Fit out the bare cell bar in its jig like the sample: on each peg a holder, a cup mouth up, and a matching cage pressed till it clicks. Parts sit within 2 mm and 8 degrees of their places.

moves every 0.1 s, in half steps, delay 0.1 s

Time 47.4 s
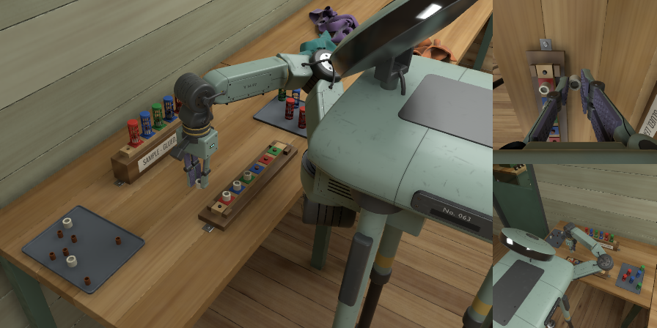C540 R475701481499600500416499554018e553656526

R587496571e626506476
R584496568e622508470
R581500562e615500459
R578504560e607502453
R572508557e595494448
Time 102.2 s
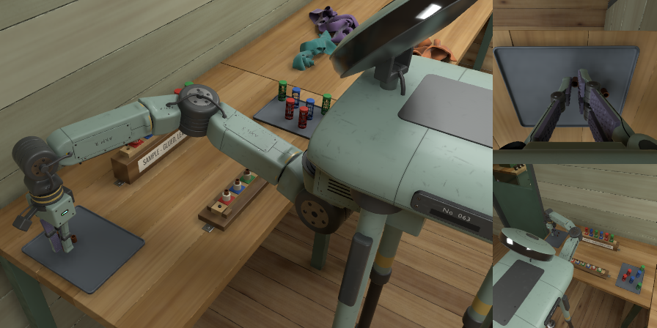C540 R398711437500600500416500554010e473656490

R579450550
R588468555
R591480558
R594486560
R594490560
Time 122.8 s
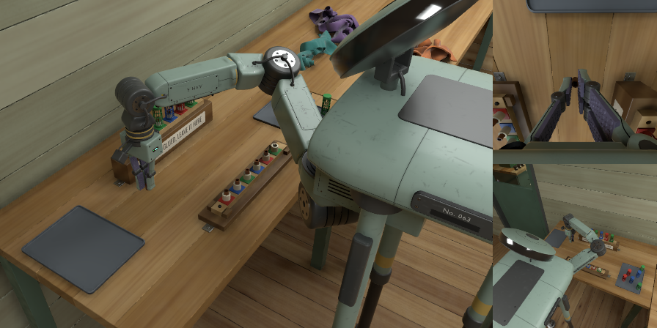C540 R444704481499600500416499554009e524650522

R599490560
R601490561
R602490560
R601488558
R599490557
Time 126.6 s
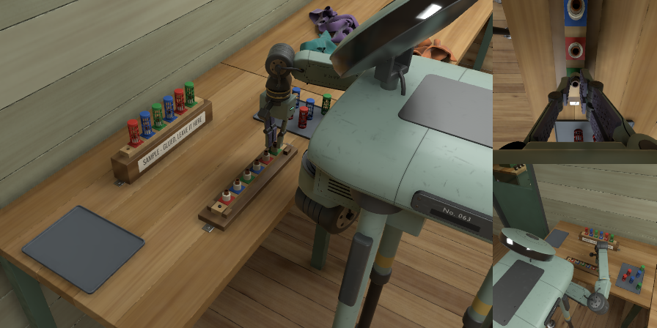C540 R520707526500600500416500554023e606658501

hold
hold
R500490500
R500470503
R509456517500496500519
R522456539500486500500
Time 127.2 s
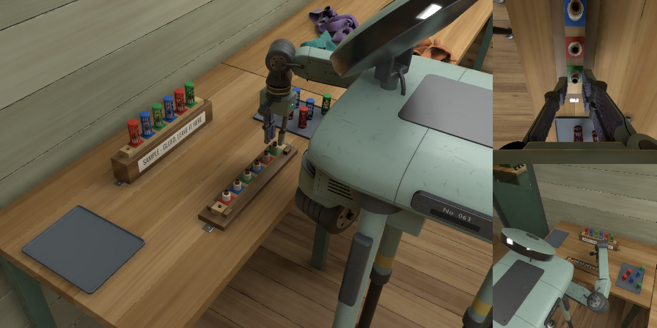C540 R521701527500600500415500553024e606657500

R533466556500476500500
R536476565500468500500e503492494
R536484565500464500500e501480490
R534488558500464500500e500492497
R528492547500468500500
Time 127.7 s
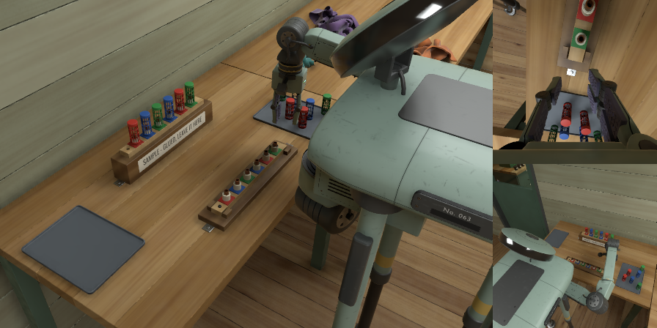C540 R530695543499600499404500528042e606655499

R517496532501480499500
R517498529501482499500e497496500
R520496537501476499500e497482494
R527496548500470500500e496488499
R531496558500464500500e493500507
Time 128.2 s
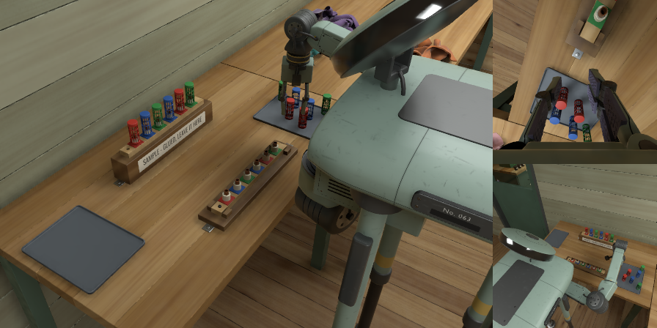C540 R535694553500600499400500505042e605654500

R536502565500464500500
R539508567503466500500
R531518555503474500500
R519530533501484499500
R508530515
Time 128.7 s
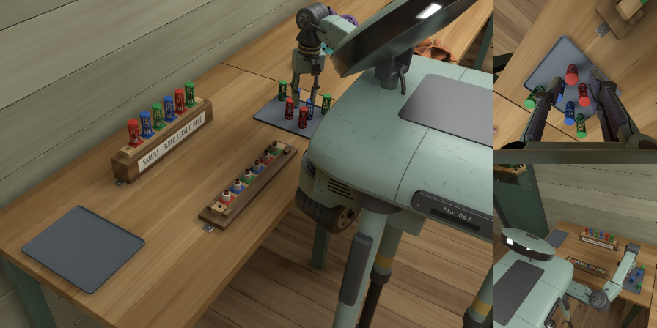C540 R543697567500600499402500479042e603659504

R502516504
hold
hold
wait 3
R501500499
hold
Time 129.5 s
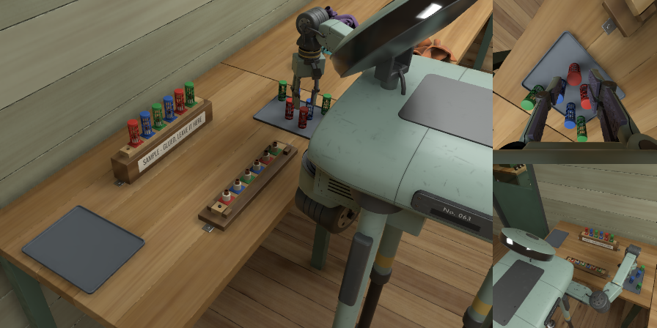C540 R544699567500600500402500479042e604660504

hold
hold
R500508503
R499518504
R499530504
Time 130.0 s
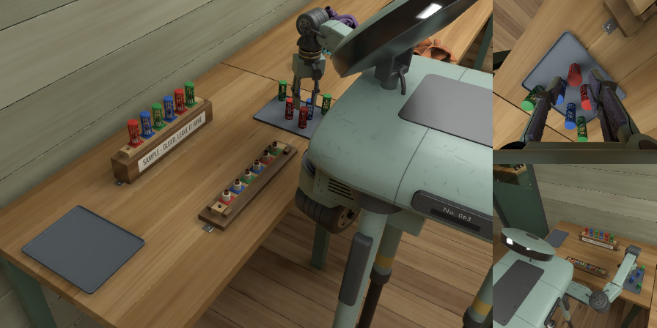C540 R544701568500600500402500479042e604661504

R500536503
R501536501
R500528500
R499518499
hold
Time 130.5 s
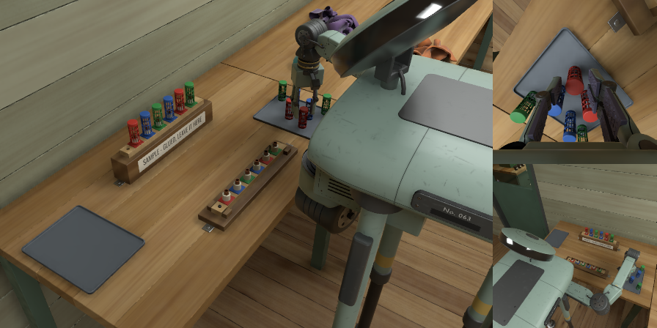C540 R544709568500600500402500479042e605665504

hold
R500498500501500501474
hold
hold
hold
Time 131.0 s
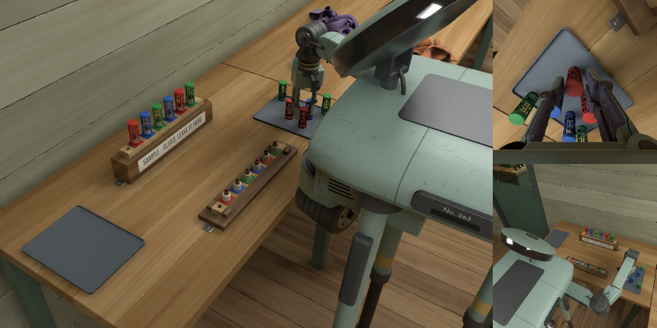C540 R544709568500600500402500479027e605665504

hold
hold
R501496501
R501478501
R500456497
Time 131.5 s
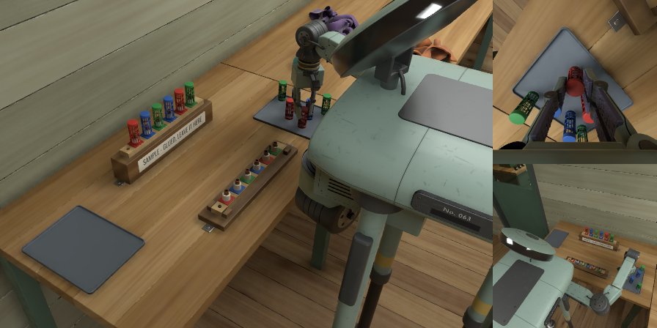C540 R544707568500600500402500479025e605664504

R494446489499502499500
R488448478499504499500
R472456456500510500500
R458464430500514500500
R449470416500518500500
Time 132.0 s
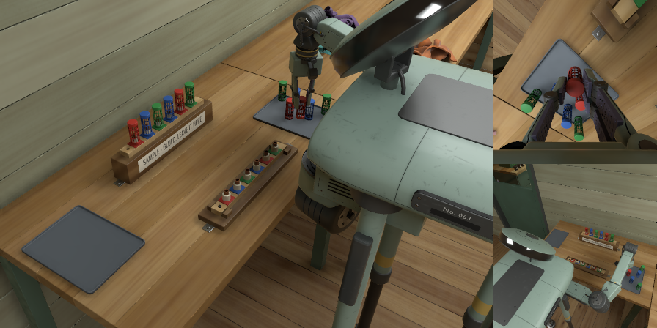C540 R538695559500600501401500485025e604657502

R446476411499522501500
R444482407499524501500e501468484
R444486407497524500500e495466488
R444488407497524500500e491464489
R443490408496526502500e490484502
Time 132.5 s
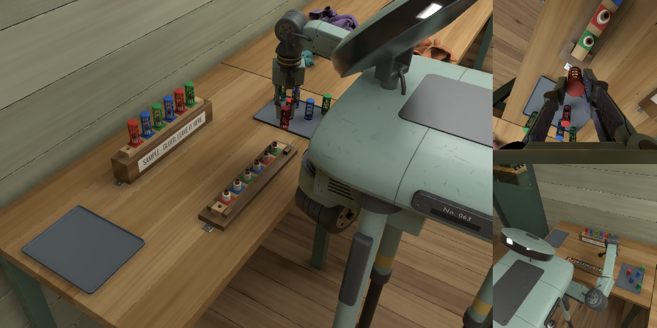C540 R524690535501600501400501506025e604648498

R444490409499526501500e484496515
R443492408499526501500e478490515
R444492407499526501500e471494523
R443492405497526500500e459502536
R444492409497524500500e455498538
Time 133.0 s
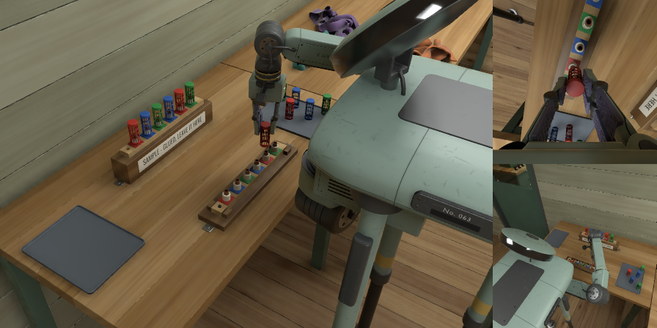C540 R509688511500600501404500529025e597646503

R444494412497524500500e447494538
R446494414499522501500e441494538
R447498415499520501500e430498542
R450500418499518501500e424502542
R452502422499516501500e423496535
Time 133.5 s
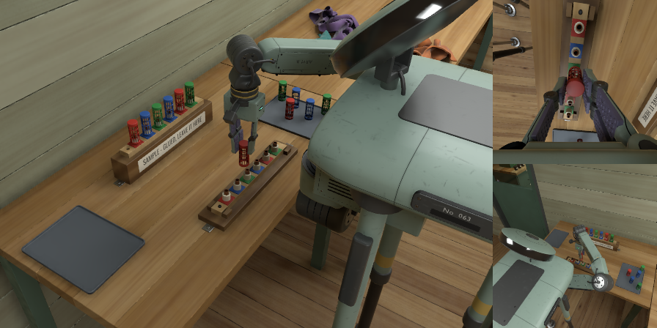C540 R496686489500600501412500547025e580645513

R455508427499514501500e425490527
R463512440499512501500e431500526
R474522460e452510521
R486528479
R497520494
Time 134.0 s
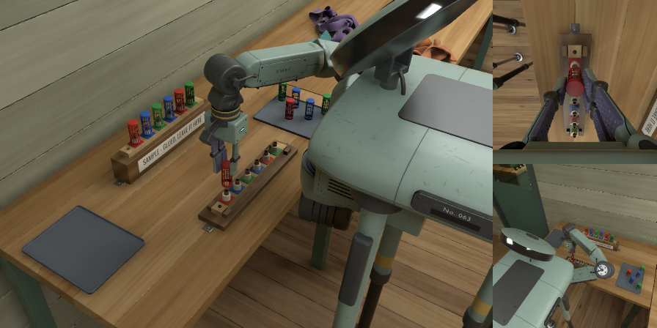C540 R487691475500600501416500554025e565644519

hold
hold
hold
R500502500
R500506500
R500510500
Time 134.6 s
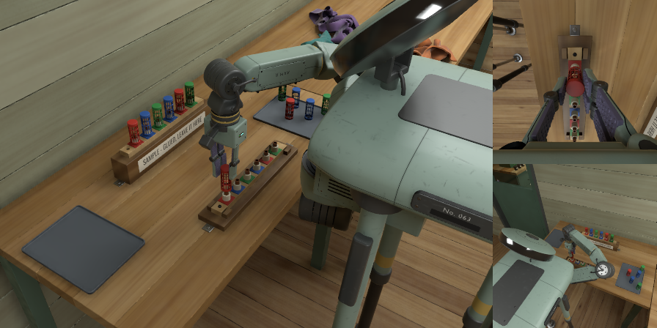C540 R488692475500600500416500554025e566645519

R500510500
R500510500
R500510500
R500510500
R500510500
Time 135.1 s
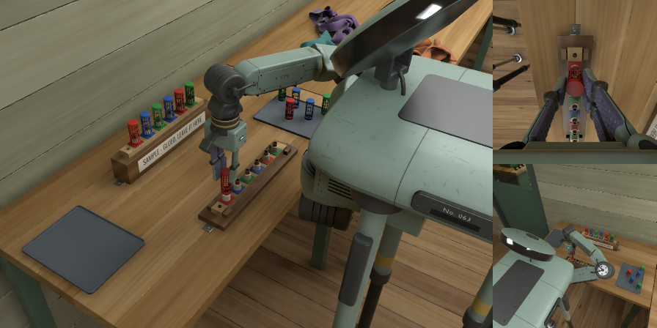C540 R488695475500600500416500554025e566646519

R500510500
R500512500
R500512500
R500510500
R500510500
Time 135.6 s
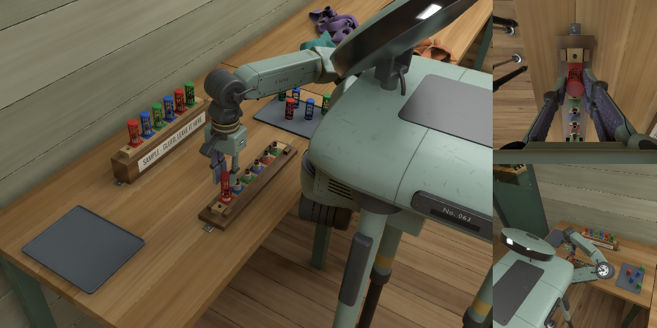C540 R488698475500600500416500554025e566647520

R500510500
R500510500
R500510500
R500510500
R500510500
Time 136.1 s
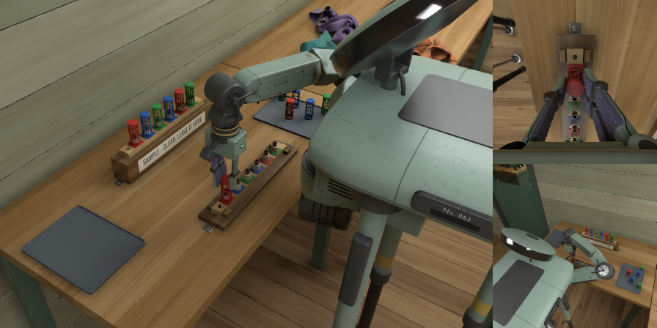C540 R488700475500600500416500554025e566648520

R500514500
R500518500
R500520500
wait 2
R500510500
R500504500499500499513
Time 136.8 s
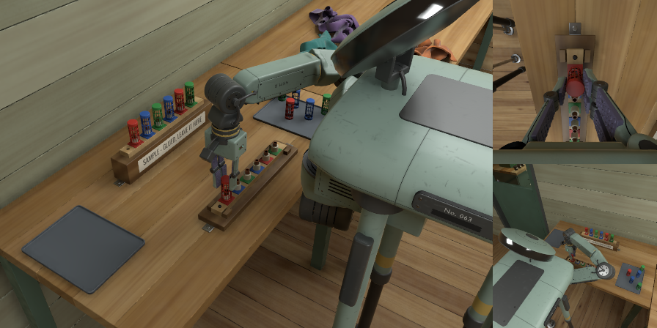C540 R488701475500600500416499554025e565648520

hold
R500502500
hold
hold
hold
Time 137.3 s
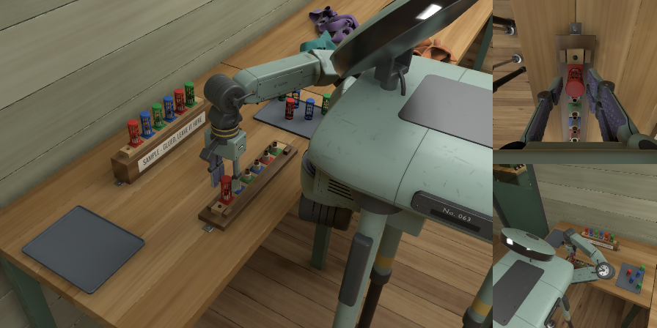C540 R488701475500600500416500554038e565648520

R500496500
R500478500
R500458500500500500504
R503452506
R508458518
R519472544
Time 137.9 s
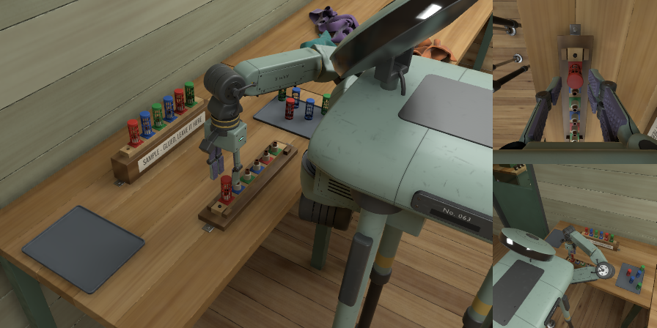C540 R488693476500600500416500554042e567646519

R529480569
R539488589e563538492
R542494597e573522479
R542498603e573508469
R545500602e566496463
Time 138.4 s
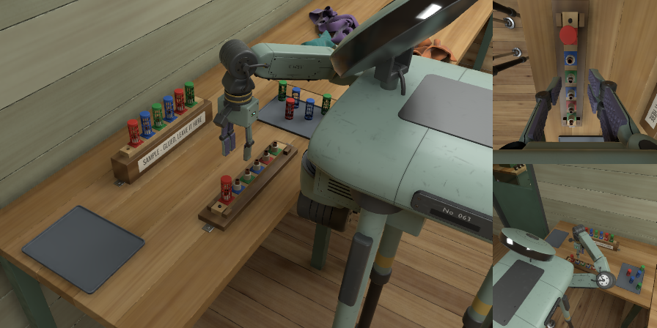C540 R497689496500600499416500554042e583653515

R545502605e559496464
R544502604e547500472
R542504600e537490471
R543504601e529494477
R544504604e519504488
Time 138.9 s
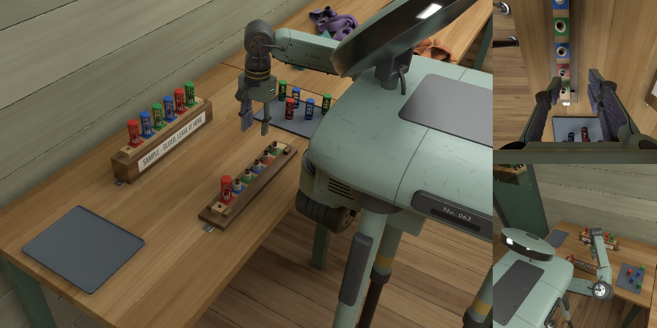C540 R508689523500600499416501554042e595652508

R544504604
R542506603e507500495
R543504601e502484491
R545504602e496490499
R542504603e489504509
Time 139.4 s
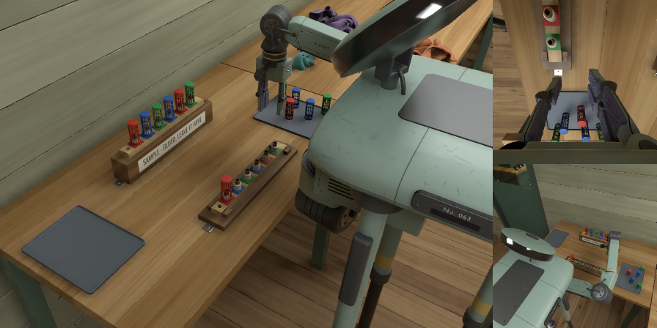C540 R520690549500600499416501554042e596652507

R541506604
R539506600
R539508594503500500500
R539508594
R537510590
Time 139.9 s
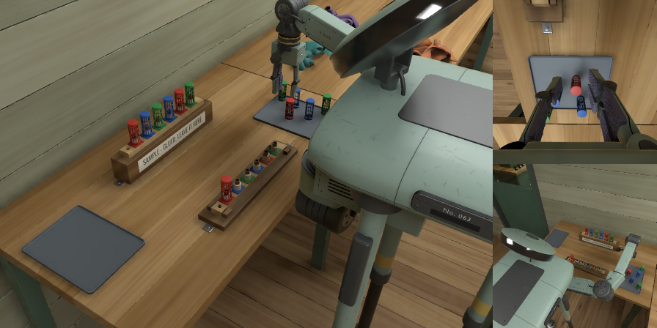C540 R531692575500600499416500554042e589655513

R534512587
R531518579
R526524569
R518530549
R508530524
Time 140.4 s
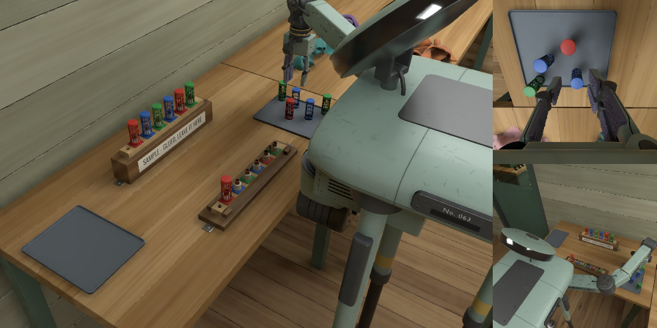C540 R540696595499600499416500554042e580659519

R500520508
hold
hold
hold
R500508500
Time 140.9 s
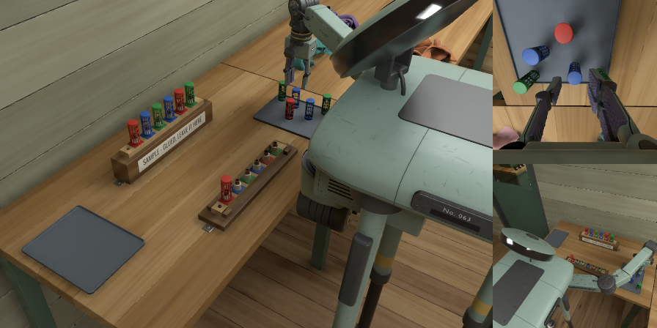C540 R540699597500600500416500554042e580660519

R500518500
R500530500
R500536500
R500536500
R500530500
